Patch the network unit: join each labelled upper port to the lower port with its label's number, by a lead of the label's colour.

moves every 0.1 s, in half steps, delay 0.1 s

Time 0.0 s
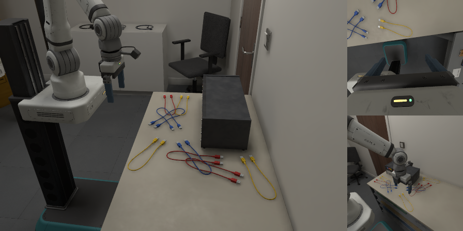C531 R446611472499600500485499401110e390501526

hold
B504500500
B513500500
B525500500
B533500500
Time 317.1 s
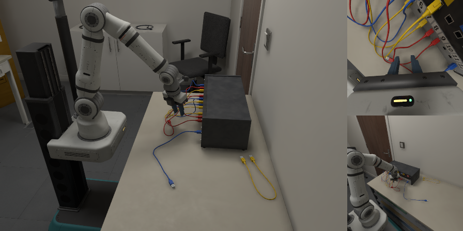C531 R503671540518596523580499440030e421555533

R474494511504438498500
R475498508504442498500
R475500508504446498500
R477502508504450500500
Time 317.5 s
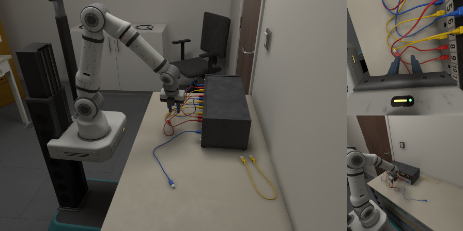C531 R498670542506595531598500481030e422555532

R479502507504452500500
R483504505504456500500
R483506505505458502500
R486516504505466502500
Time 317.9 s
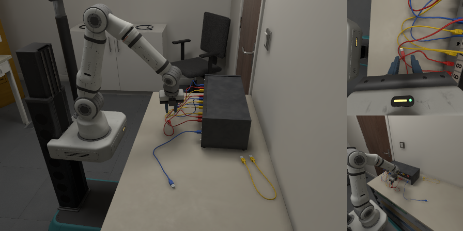C531 R493671543495594534599500515030e424556532

R490524502504474500500
R492520501502486499500
R496508502
hold
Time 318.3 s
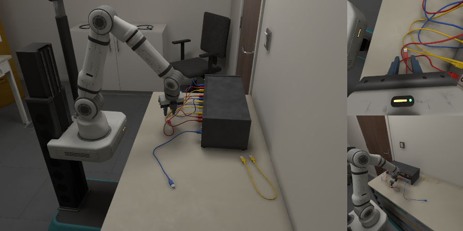C531 R491675544489593535595500531030e429557531

hold
hold
R502480504498512501492
R502462506496526500500
R500462511493542499500
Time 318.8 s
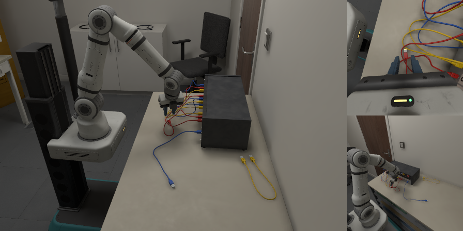C531 R492673544490593535596500528028e428557532

R502474514491556499500
R503482516491566499500
R502486514492568501500
R502490514494570502500
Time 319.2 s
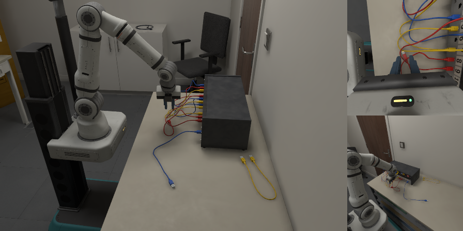C531 R492667547503595530599500489022e416554534

R502492514496570502500
R499494513498570501500
R501494513498572501500
R501496513500572500500
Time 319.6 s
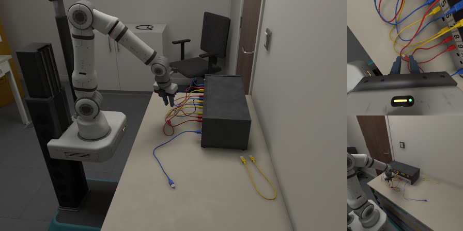C531 R492665550517596522581499441022e408553535

R501496513502572499500
R498498510502570499500
R499498509501570497500
R500500506502572495500
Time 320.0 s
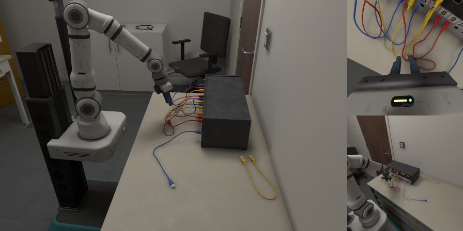C531 R492664552526596510541499409022e403553536

R500502506501572493500
R498502505501570491500
R498502505501570491500
R497502503498568490500
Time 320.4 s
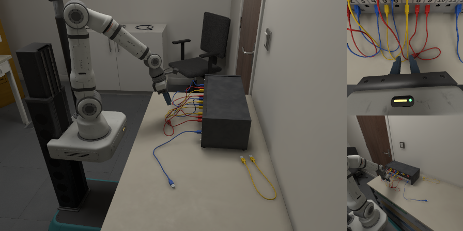C531 R492664554533594495490498400022e402553536

R499504503495566489500
R497506503495564487500
R497506503493560488500
R494508502491556489500
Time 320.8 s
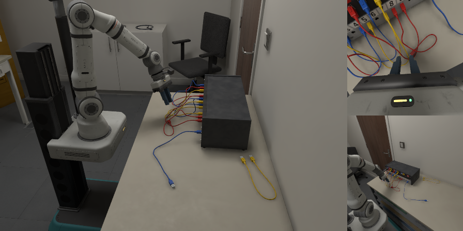C531 R492665555534591476445499417022e406553539

R495508504489554489500
R493510505489552489500
R493512505487548490500
R493514503485544491500
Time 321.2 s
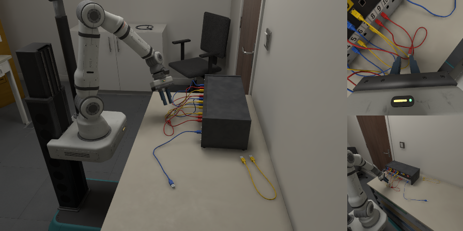C531 R491667556528586457417499445022e415554545

R493516503484538494500
R495522498487530495500
R499524492490522496500
R499516492495512498500
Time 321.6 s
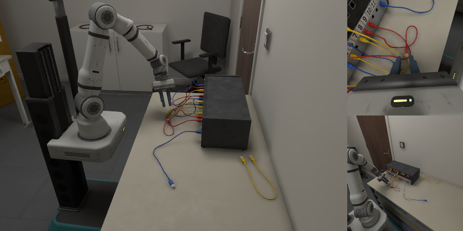C531 R490671556518579441405500470022e425558553

hold
hold
hold
hold
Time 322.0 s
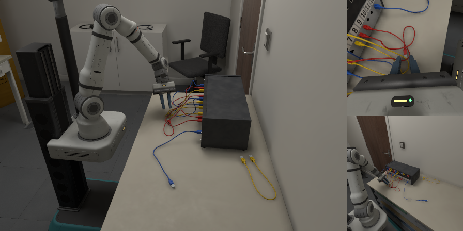C531 R489673555516577439403500475022e428559555

R503500481
R509500464500498500500
R509506459
R507514465
